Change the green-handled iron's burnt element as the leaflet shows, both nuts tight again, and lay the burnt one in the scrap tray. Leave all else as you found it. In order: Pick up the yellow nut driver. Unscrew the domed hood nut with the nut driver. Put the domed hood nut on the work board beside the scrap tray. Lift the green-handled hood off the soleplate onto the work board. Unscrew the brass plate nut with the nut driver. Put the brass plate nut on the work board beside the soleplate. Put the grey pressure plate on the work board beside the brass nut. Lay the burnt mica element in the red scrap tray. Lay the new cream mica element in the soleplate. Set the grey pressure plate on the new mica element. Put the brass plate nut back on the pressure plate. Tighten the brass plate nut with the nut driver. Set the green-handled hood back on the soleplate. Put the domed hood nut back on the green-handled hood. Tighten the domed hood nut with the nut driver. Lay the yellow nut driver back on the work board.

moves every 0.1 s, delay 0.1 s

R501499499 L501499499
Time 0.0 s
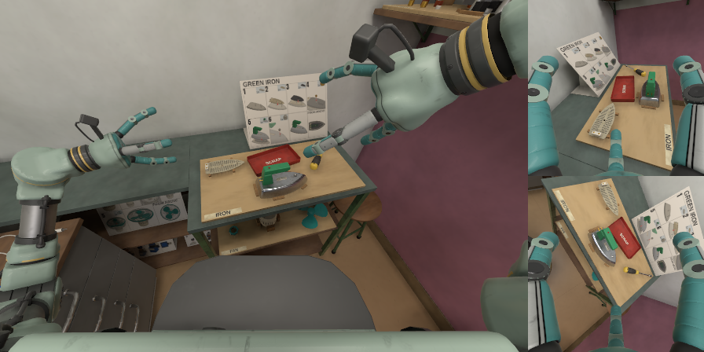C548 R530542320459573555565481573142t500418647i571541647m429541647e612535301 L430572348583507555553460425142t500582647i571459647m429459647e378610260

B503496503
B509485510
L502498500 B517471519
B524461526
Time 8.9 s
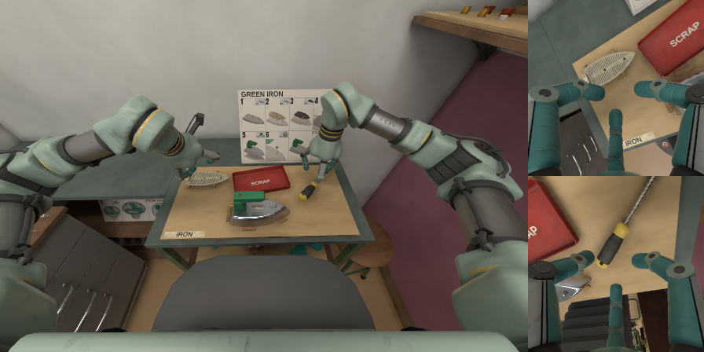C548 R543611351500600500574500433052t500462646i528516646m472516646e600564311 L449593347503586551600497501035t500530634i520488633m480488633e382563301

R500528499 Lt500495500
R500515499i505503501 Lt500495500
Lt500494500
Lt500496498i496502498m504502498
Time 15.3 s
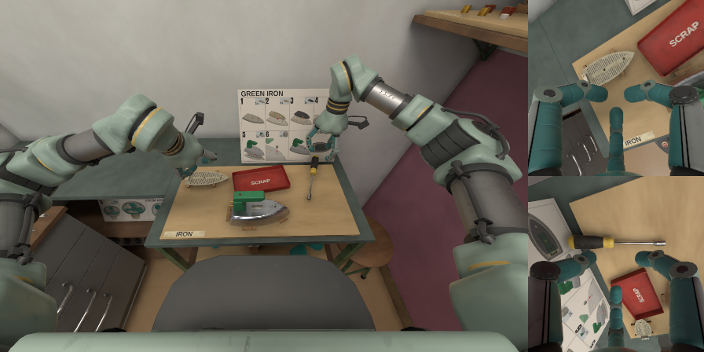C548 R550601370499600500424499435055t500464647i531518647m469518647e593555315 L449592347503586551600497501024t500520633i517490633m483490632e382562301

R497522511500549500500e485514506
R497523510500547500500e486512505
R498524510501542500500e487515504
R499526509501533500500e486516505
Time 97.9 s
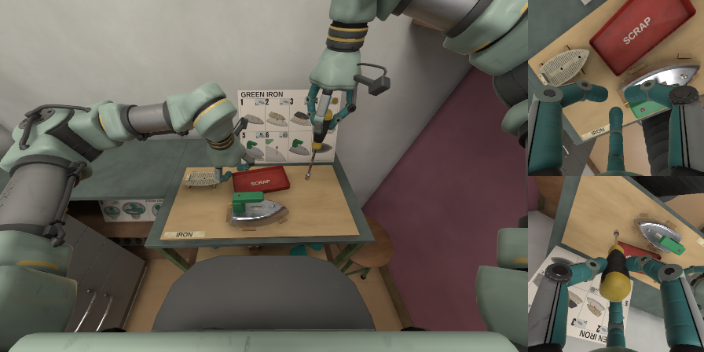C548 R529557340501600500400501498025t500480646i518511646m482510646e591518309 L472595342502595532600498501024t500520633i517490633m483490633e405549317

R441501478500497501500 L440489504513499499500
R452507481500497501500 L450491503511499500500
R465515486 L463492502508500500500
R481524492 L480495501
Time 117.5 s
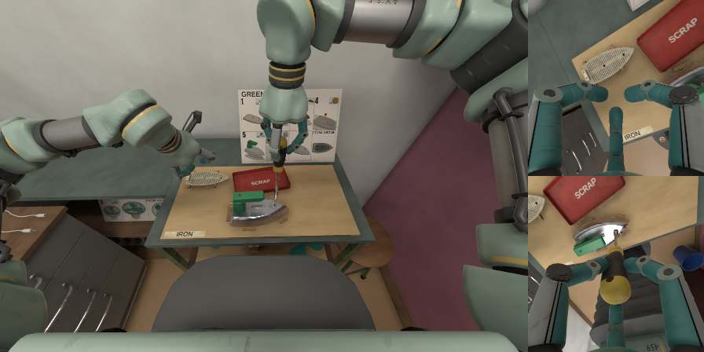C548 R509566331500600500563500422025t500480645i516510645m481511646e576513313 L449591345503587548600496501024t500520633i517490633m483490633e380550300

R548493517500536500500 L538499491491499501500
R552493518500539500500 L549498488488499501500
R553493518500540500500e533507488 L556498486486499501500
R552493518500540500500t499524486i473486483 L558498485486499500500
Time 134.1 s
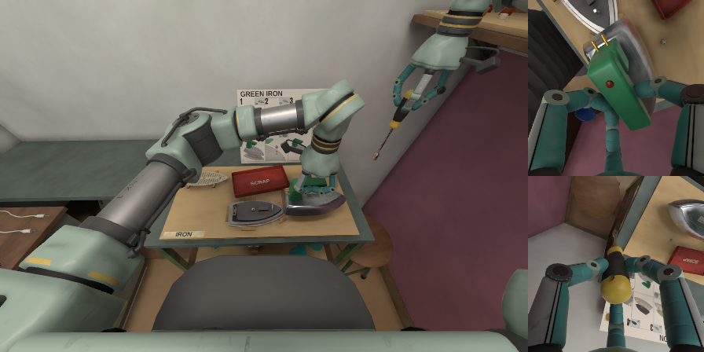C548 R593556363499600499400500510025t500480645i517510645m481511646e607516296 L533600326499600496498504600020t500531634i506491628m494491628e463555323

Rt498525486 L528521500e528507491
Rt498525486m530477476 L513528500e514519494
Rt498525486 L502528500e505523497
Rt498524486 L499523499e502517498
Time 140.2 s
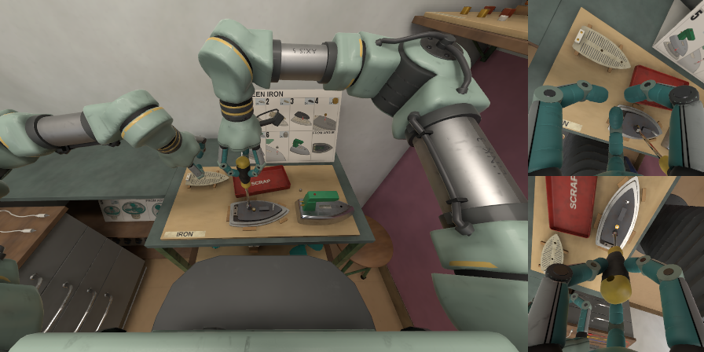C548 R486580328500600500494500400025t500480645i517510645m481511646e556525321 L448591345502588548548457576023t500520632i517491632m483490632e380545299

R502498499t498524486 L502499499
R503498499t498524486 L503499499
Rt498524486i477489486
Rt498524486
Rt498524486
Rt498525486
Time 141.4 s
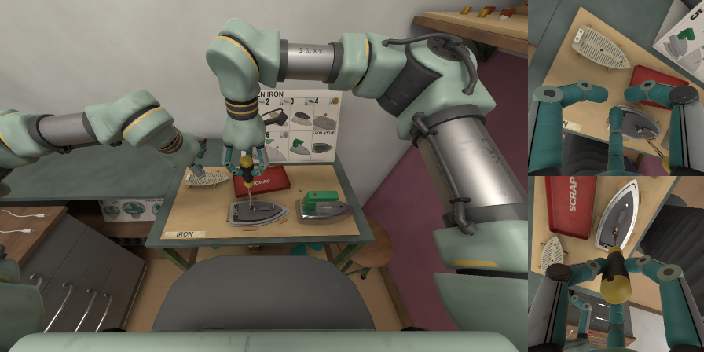C548 R488580328500600499494499400025t500480645i517510645m481511646e558525321 L449591345502588548548457577023t500520632i517491632m483490632e380545299

Rt498525486
Rt498525486
R501499499t498525486
Rt498524486
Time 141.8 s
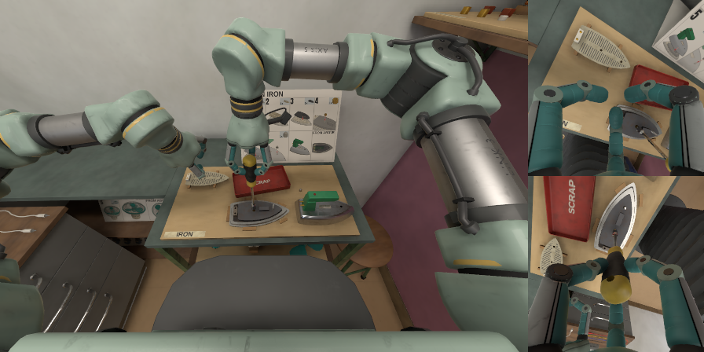C548 R490580329499600498494498400025t500481645i517510645m481511646e560526321 L448591345502588548548457577023t500520632i517491632m483490632e380545299

Rt498524486
R502500499t498524486
R502503499t498524486
R502505499500503500500t498525486
R502503499500511500500t498525486
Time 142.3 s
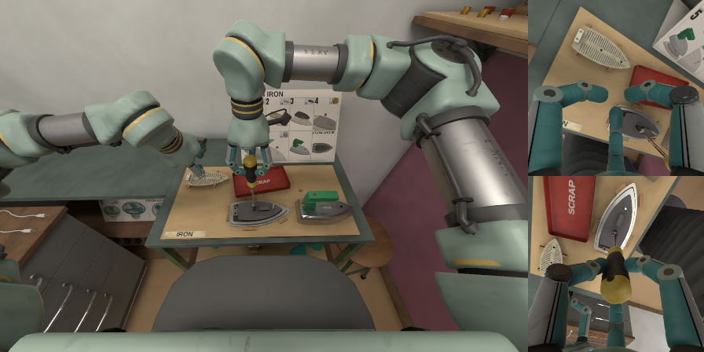C548 R490581329499600498494498400025t500480645i517510645m481511646e560526321 L448591345502588548548457577023t500520632i517491632m483490632e380545299

R502501499500517500500t498525486
R501500498500521500500t498524486
R501500498500522500500t498524486e501509502
R501500498500522500500t498524486
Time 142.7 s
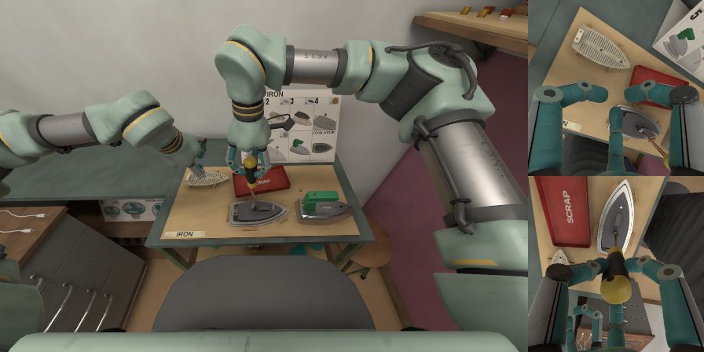C548 R490582329499600498473498404025t500480645i517510645m481511646e560528322 L448591345502588548548457576023t500520632i517491632m483490632e380545299

R501499498500522500500t498525486
R501498498500521500500t498525486
R502499498500521500500t498525486
R502499498500521500500t498524486
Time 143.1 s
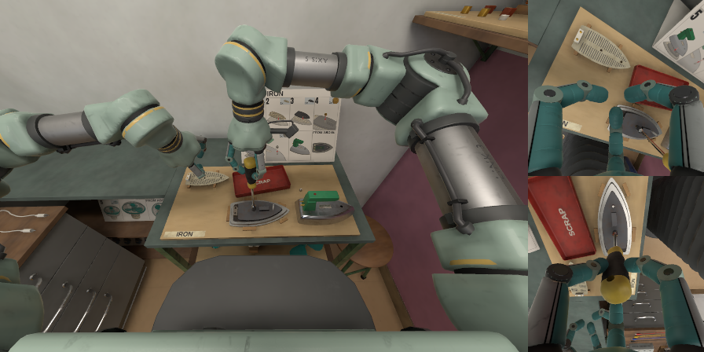C548 R490582329499600498447498415025t500480645i517510645m481511646e560530322 L448591345502588548548457577023t500520632i517491632m483490632e380545299

R501499498500522500500t498524486
R501499499500522500500t498524486
R501499499500522500500t498525486
R501499499500522500500t498525486
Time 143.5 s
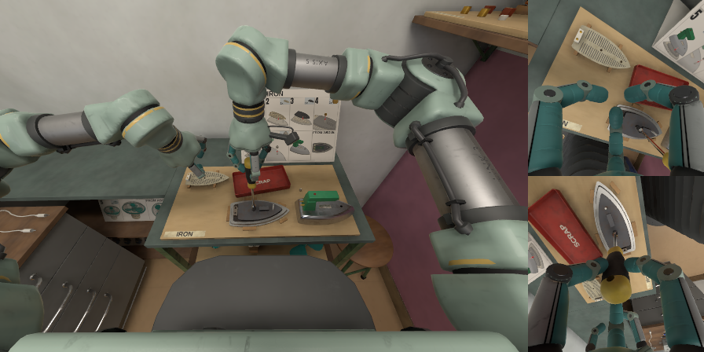C548 R490582329498600499426498433025t500480645i517510645m481511646e561531322 L448591345502588548548457576023t500520632i517491632m483490632e380545299

R501499498500522500500t498525486
R501500498501521500500t498524486
R501500498500521500500t498524486
R501500498500521500500t498524486m529477476
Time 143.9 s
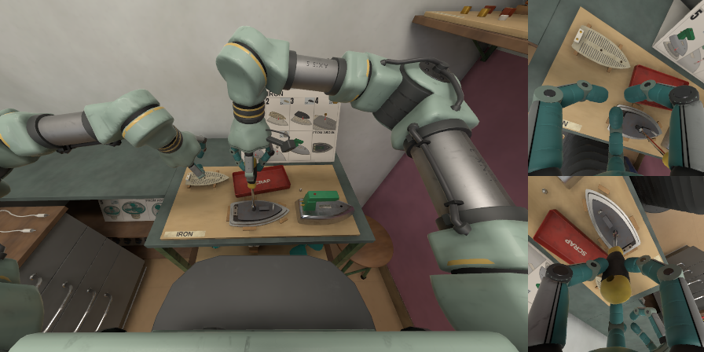C548 R490582329498600500410498456025t500480645i517510645m481511646e561533323 L448591345502588548548457577023t500520632i517491632m483490632e380545299

R501500499500518500500t498525486
R501500499500511500500t498525486m530477476
Rt498525486i476489486
Rt498525486
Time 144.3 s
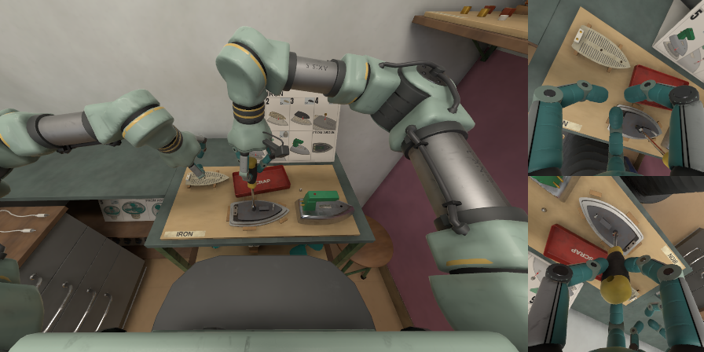C548 R490582329498600500403498475025t500481645i517510645m481512645e560534323 L448591345502588548548457576023t500520632i517491632m483490632e380545299

Rt498524486m529477476
Rt498524486
R501500499500498500500t498524486
R501501499500494500500t498525486i476490486
R501501499500490500500t498525486m530476475
R501501499500487500500t498525486i476489486m530476476
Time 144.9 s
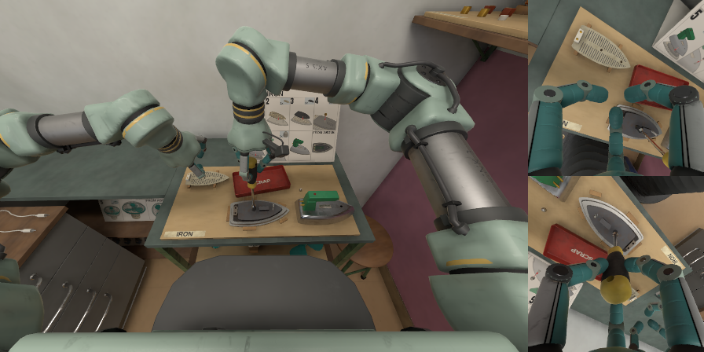C548 R490582329498600500404498473025t500481645i517510645m481511645e560534323 L448591345502588548548457577023t500520632i517491632m483490632e380545299

R501500499500489500500t498525486
Rt498525486m530477476
Rt498525486i477489486
Rt498524486m529477476
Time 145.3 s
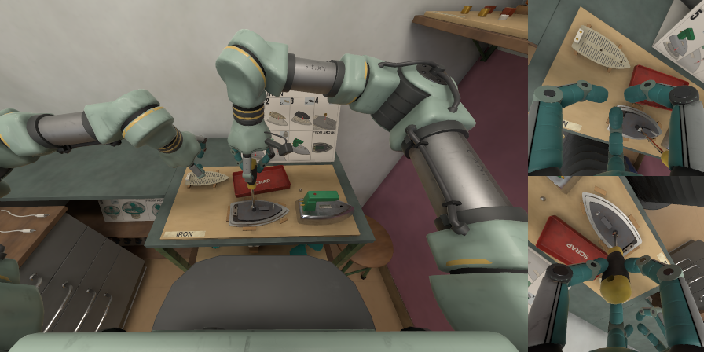C548 R490583329498600499408498461025t500480645i517510645m481511646e560534323 L448591345502588548548457577023t500520632i517491632m483490632e380545299

Rt498524486
Rt498524486
Rt499514493i486494493m518486489
Rt500501500i499499500m502498500
Rt500499500i501501500m499500500
R502499498t500498500i502501500m498501500
Rt500497499i503502499m498501499
Rt500495500i505503500m496502500
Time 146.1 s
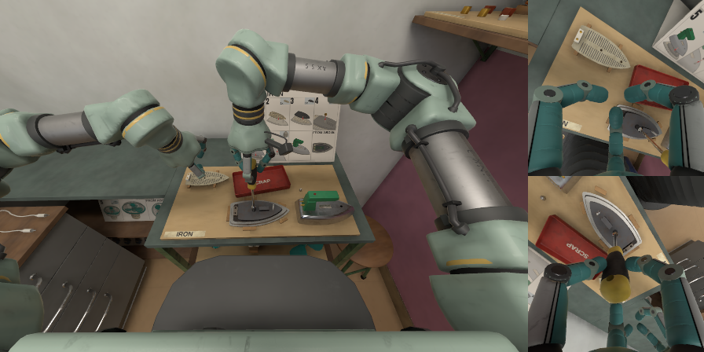C548 R490583329498600499408498460030t500478646i519511646m479513646e560534323 L448591345502588548548457577023t500520632i517491632m483490632e380545299

R501499499t500494500m496502500
Rt500496501i504502501
R500499499501499500500
R500498499501499499500t500499501i502501501
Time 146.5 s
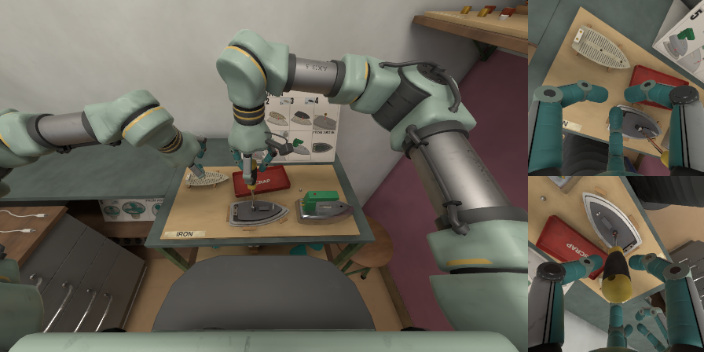C548 R490583329498600499408498460040t500472646i523514646m475515646e561534323 L448591345502588548548457577023t500520632i517491632m483490632e380545299

R499498499501505498500
R500498499501517499500e494506502
R500499499500526500500
R501499498500531500500
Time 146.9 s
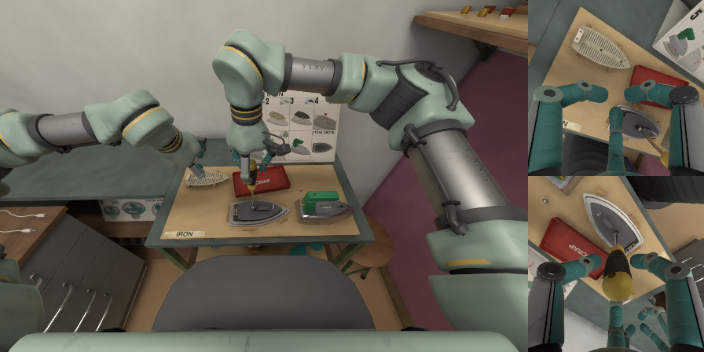C548 R490583329500600501406500467042t500471647i525515647m475515646e559534323 L448591345502588548548457577023t500520632i517491632m483490632e380545299

R502499498500527500500
R501499498500517500500
hold
hold
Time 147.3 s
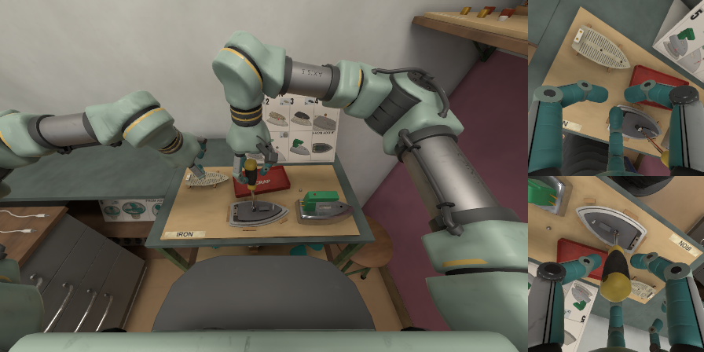C548 R490583329500600500400500500042t500471647i525515647m475515646e559537324 L448592345502588548548457577023t500520632i517491632m483490632e380545299

Rt500508500i493496500m506497501
Rt500512500i490494500m509494501
Rt500511500i490494500m510494500
Rt500503500i495497500m505497500
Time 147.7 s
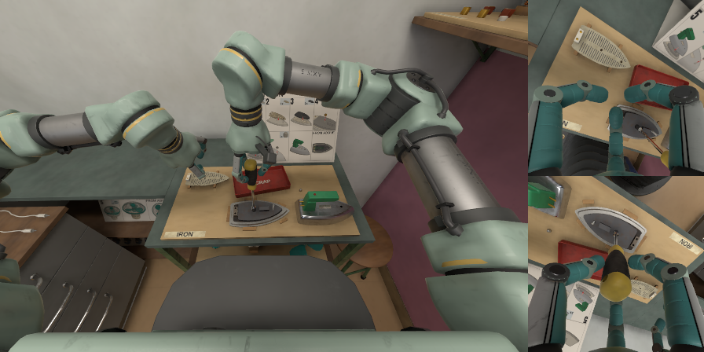C548 R490583329500600500400500501031t500477647i520512647m478513647e559537324 L448591345502588548548457576023t500520632i517491632m483490632e380545299

Rt500511494i486491492m515491492
Rt500523487i472484480m528484481
Rt500528483i467481474m534481474
R502499499t500530481i464480471m536479471
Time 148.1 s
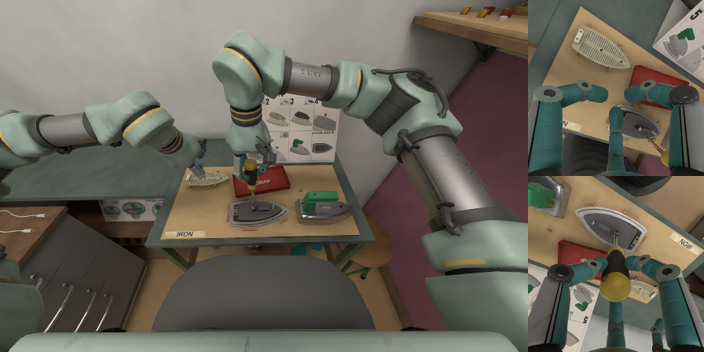C548 R490583329500600500400500501026t500480647i518510647m481511647e558537324 L448591345502588548548457576023t500520632i517491632m483490632e380545299

R502500499t500531480i463479469m538479469
R501501499i462479468m538478468
hold
hold
hold
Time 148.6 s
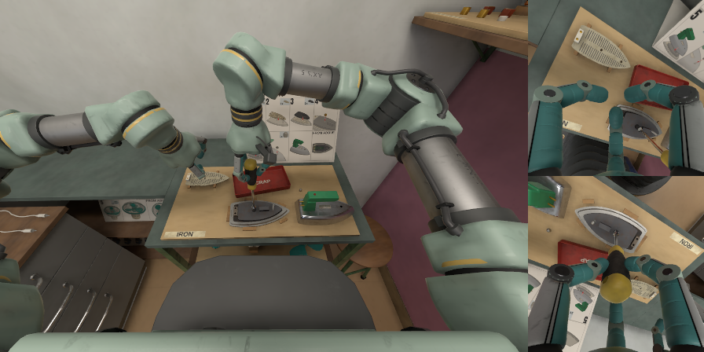C548 R490583329500600500400500501025t500481646i518510646m481511647e559538324 L448591345502588548548457576023t500520632i517491632m483490632e380545299

R501501499500493500500
R501501498500485500500
R502500498500477500500
R502500498500471500500
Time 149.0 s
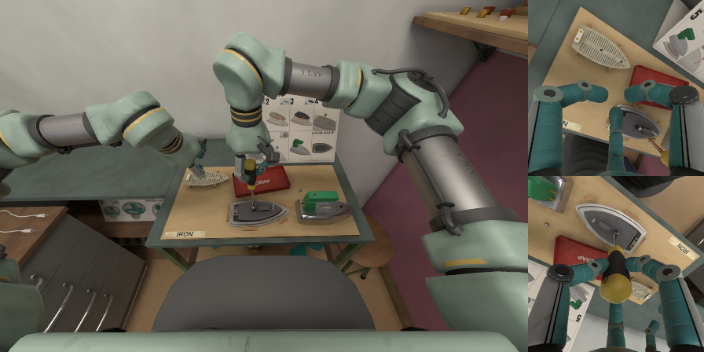C548 R490583329500600500401500490025t500481646i517511646m480511647e559537324 L448591345502588548548457577023t500520632i517491632m483490632e380545299

R502500499500463500500
R501500499500456499500
R501501499500449499500
R501501498500443500500
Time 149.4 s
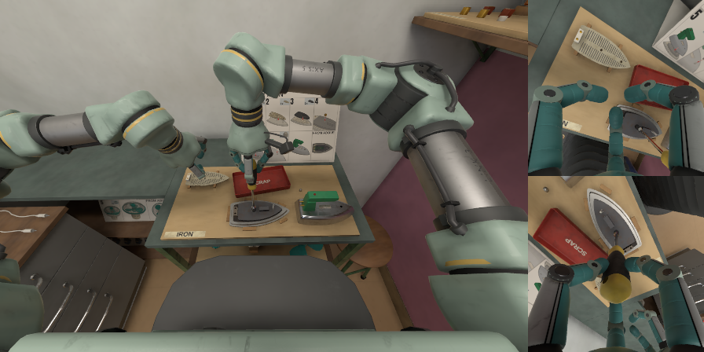C548 R490583329500600500417500445025t500481646i517511646m480511647e559534323 L448591345502588548548457577023t500520632i517491632m483490632e380545299

R501500499500439500500
R502500499500438500500t500530481m539479468
R502500499501438499500
R502501499501438500500
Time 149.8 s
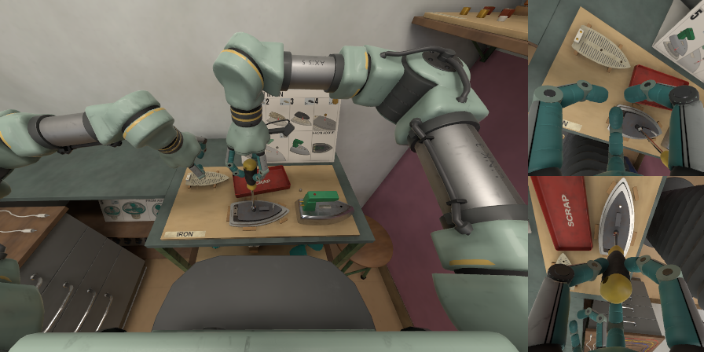C548 R490583329500600500479500402025t500481646i517510646m480511647e560529322 L448591345502588548548457576023t500520632i517491632m483490632e380545299

R501500499501438500500
R501500499500438500500e499495498
R501501499500438499500
R501501499500438499500
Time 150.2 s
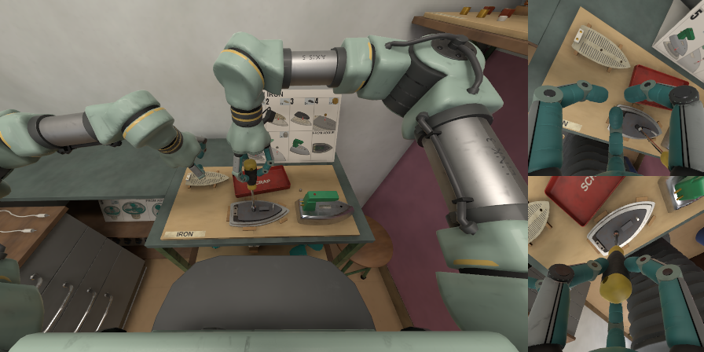C548 R490583329500600500554500416025t500481646i517510646m481511647e560525321 L448591345502588548548457576023t500520632i517491632m483490632e380545299

R501500499501438500500
R501500499501438500500
R502500499501438500500
R502501499500438500500
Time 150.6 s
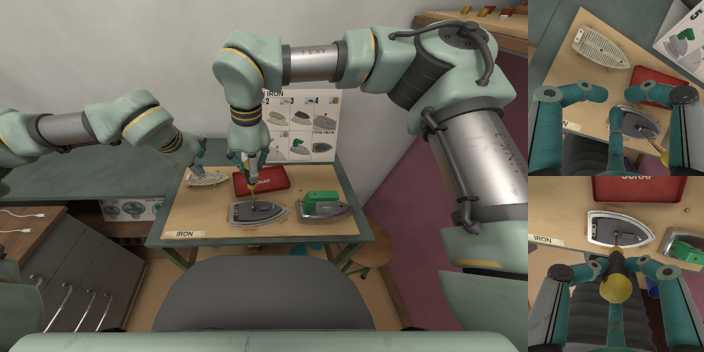C548 R490583329500600501598500480025t500481646i517510646m481511646e560521320 L448591345502588548548457576023t500520632i517491632m483490632e380545299

R501500499500438500500
R501500499500438500500
R501501499501438500500
R501500498500438500500m540480467
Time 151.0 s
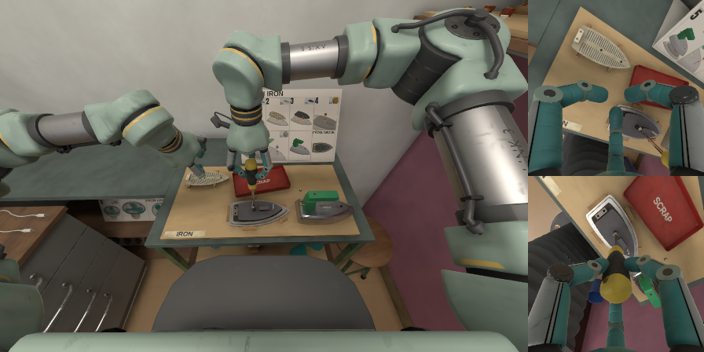C548 R490583329500600500583500556025t500481646i517510646m481511646e559519319 L448591345502588548548457576023t500520632i517491632m483490632e380545299

R501500498500438500500
R501500499500438500500
R501500499500439500500
R501500499500442500500
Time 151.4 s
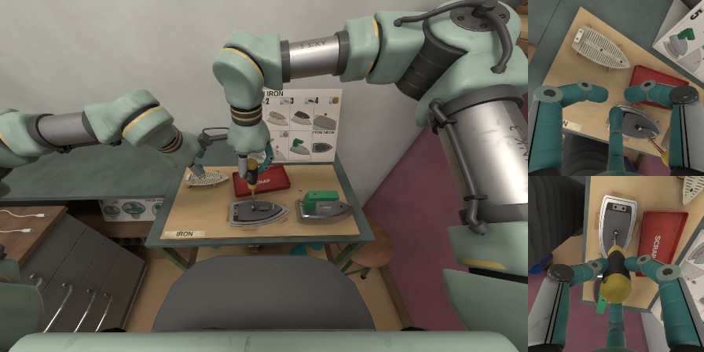C548 R490583329500600500519500598025t500481646i518510646m481511646e559516318 L448591345502588548548457577023t500520632i517491632m483490632e380545299

R501500498500460500500
hold
R501501499500495500500
hold
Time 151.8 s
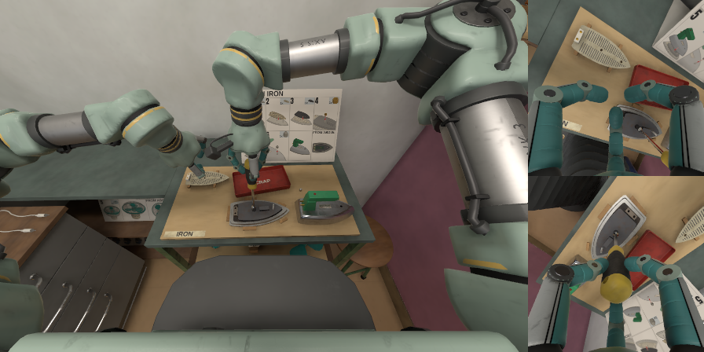C548 R490583329500600500474500597025t500481646i518510646m481511646e559515317 L448591345502588548548457576023t500520632i517491632m483490632e380545299

hold
R501500497
R500500496t500529482i462480468
hold
Rt500523487i469484478m532483478
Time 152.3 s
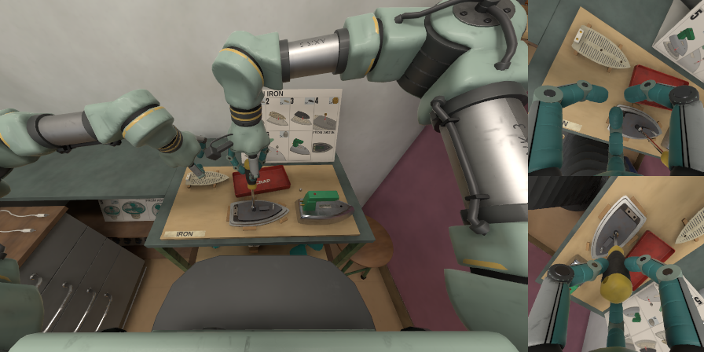C548 R490583329500600500474500597025t500481646i518510646m481511646e559515317 L448591345502588548548457576023t500520632i517491632m483490632e380545299

Rt500508497i488494495m512494495
Rt500499500i501500500m500500501
Rt500498500i501500500m499501500
R502501498t500497500i502501500m498501500
Rt500496499i503502499m497502499
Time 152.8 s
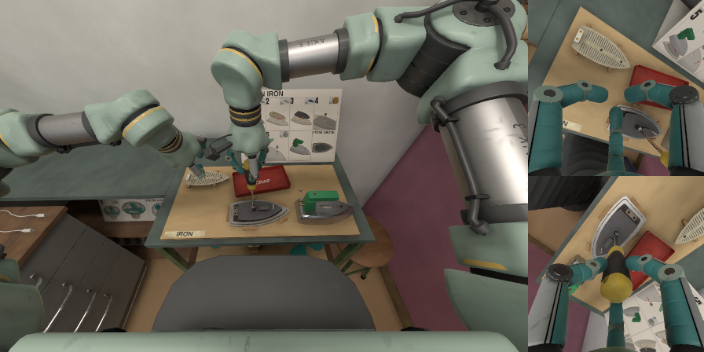C548 R489583328500600500474500596029t500479646i520511647m479512647e558515317 L448591345502588548548457576023t500520632i517491632m483490632e380545299

Rt500492500i506504499m495503499
Ri505503500
Rm498501500
hold
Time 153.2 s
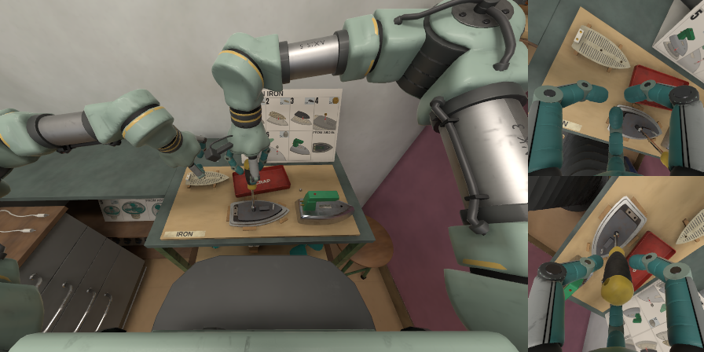C548 R490584328500600500474500597041t500472646i524514646m475515646e559515317 L448591345502588548548457577023t500520632i517491632m483490632e380545299

hold
R501498500
R501497501500504500500
R502497501500523500500
R502498500500544500500e501507503
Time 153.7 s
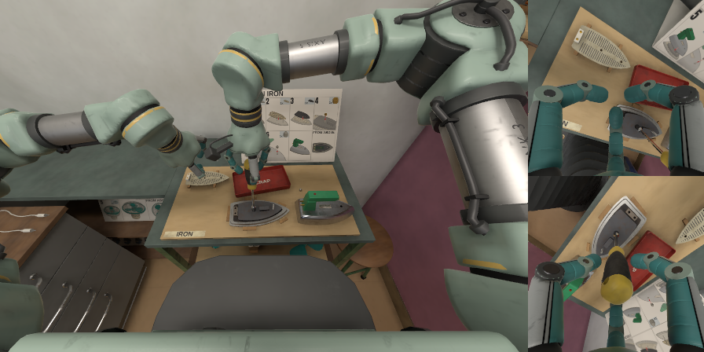C548 R490583328500600500475500597043t500471646i525515646m474515646e559515317 L448591345502588548548457576023t500520632i517491632m483490632e380545299

R501499499500558500500
R501499498500562500500
R501499499500563500500
R501499499500564500500
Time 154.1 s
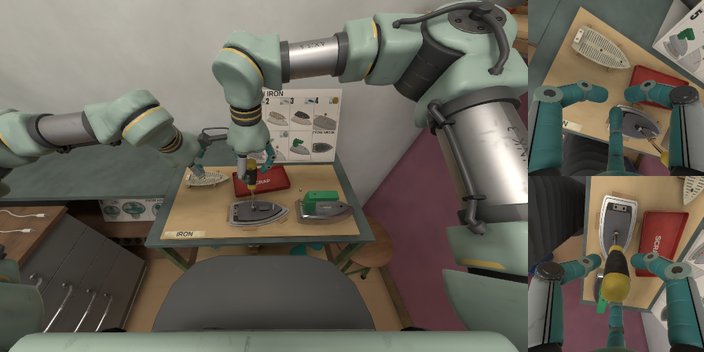C548 R490583329500600500538500592043t500471646i525515646m474515646e559517318 L448591345502588548548457577023t500520632i517491632m483490632e380545299

R501499499500564500500
R501498498501564500500
R501498498501563500500
R501499498501563500500
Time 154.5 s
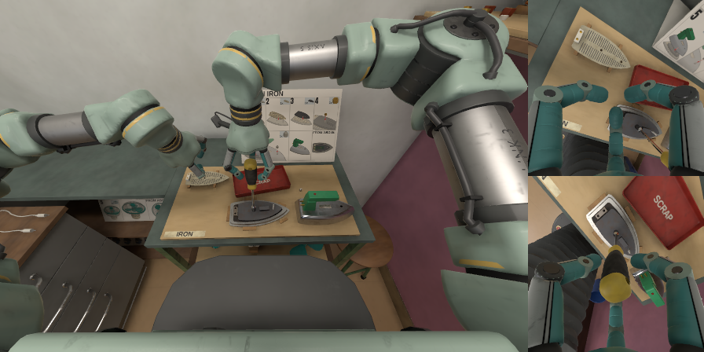C548 R490583329500600500593500536043t500471646i526515646m474515646e559519319 L448591345502588548548457577023t500520632i517491632m483490632e380545299

R501499499500564501500e502511504
R501499499500564501500
R501499499500564500500
R502499499500563500500
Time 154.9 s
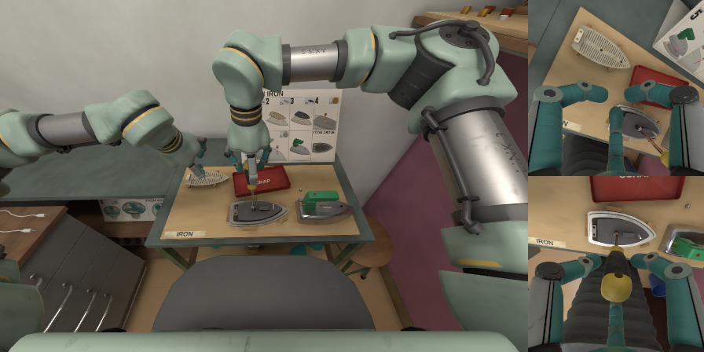C548 R490583329500600500590501456043t500471646i526515646m474515646e560522320 L448591345502588548548457576023t500520632i517491632m483490632e380545299

R501499498500563500500
R501499498500563500500
R501499498500564500500e500513504
R501499499500564500500
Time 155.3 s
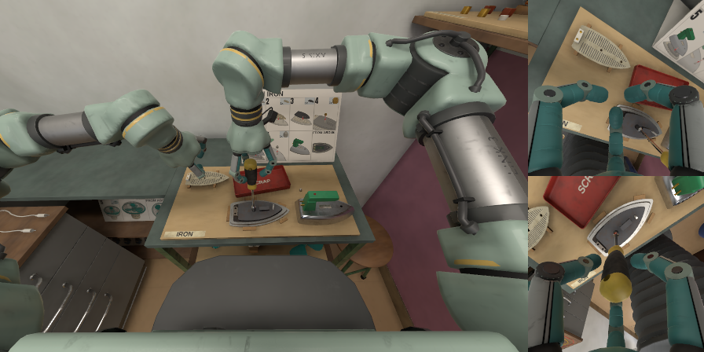C548 R490583329500600500531500405043t500471646i526515646m474515646e560524321 L448591345502588548548457577023t500520632i517491632m483490632e380545299

R501499499500564500500
R501499499500563500500
R501498499500563500500
R501499498500564500500t500503500i497498500m503498500
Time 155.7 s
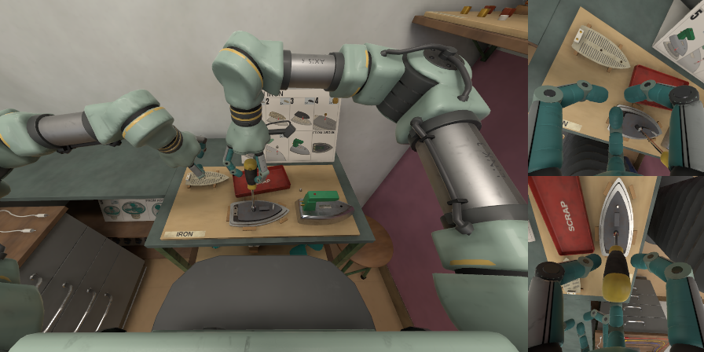C548 R490583329500600500452500412043t500471646i526515646m474515646e559529322 L448591345502588548548457577023t500520632i517491632m483490632e380545299

R501499498500564500500t500508500i494496500m506496500e498517504
R501499499500560500500t500507498i489494496m510494496
R501499499500541500500t500501500i498499500m502499500
Rt500501501m500500501
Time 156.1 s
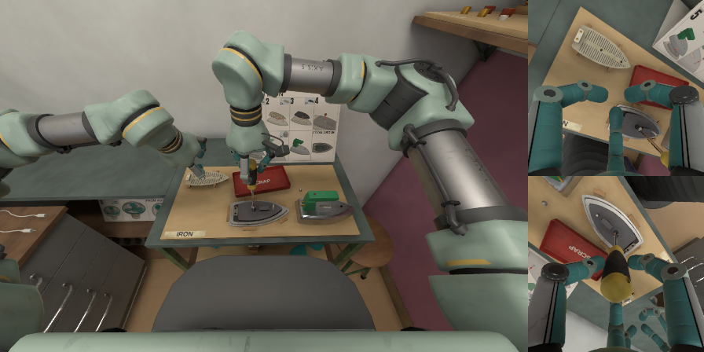C548 R490583329500600500403500474031t500477646i520512646m479512646e559534323 L448591345502588548548457577023t500520632i517491632m483490632e380545299

Rt500512496i486492494m514492494
Rt500524488i471483481m529483481
Rt500531481i463479470m537478470
R501499499500496500500t500529482i464480471m536479471
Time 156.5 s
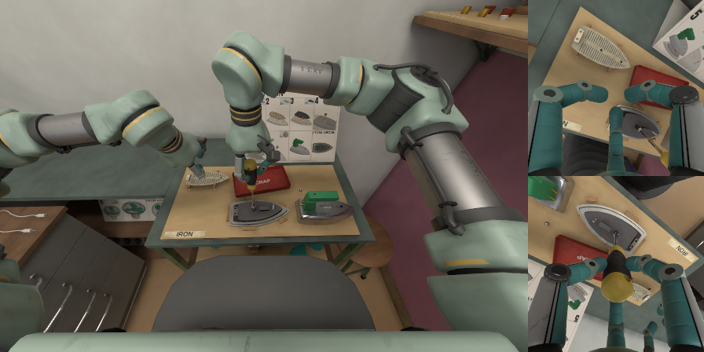C548 R490583329500600500400500491026t500479645i518510645m481511646e559535323 L448591345502588548548457577023t500520632i517491632m483490632e380545299

R501499499500477500500
R501498499500455500500
R501498499500441501500
R502498498500436501500
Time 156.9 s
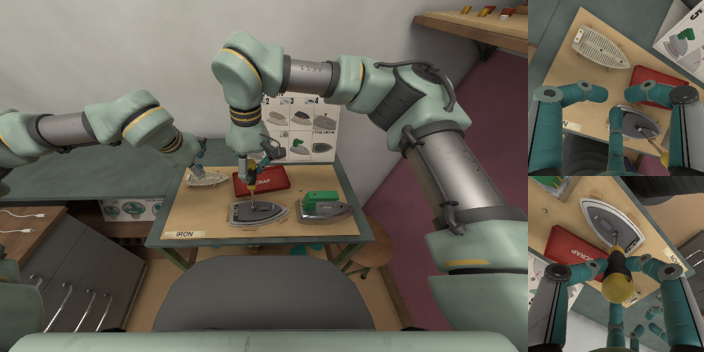C548 R490583329500600500406500466025t500480645i519510645m482510645e559533323 L448591345502588548548457577023t500520632i517491632m483490632e380545299

R502498498501435500500
R501498499501435500500
R501498499500435500500
R501498499500435500500
